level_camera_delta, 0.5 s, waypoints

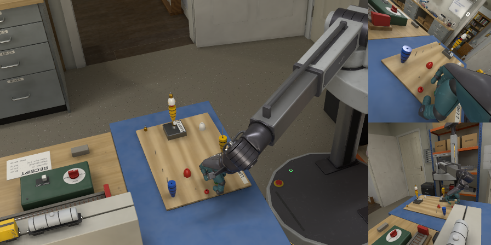R 11 1093 1025, -9 99 -6, -50 1 87, 17, tips 17 23 104, 17 72 105, 7 36 86, -9 32 78, -18 32 70. Base. Camera 1126, -4 63 77, 100 7 0

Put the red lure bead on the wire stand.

R492512495500500500495t500505500i500495500m500500499r500500499l500500500
